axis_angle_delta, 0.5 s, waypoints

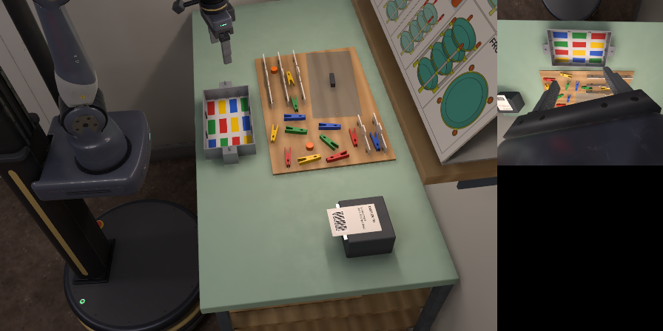R 427 111 1124, 0 0 -100, -36 93 0, 86. Base. Camera 542 -936 1922, -5 63 -77, 100 -2 -8

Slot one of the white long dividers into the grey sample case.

position: 5.0 7.2 0.1; rotation: 0.00 -0.02 1.00 32.1; gripper: 2.2
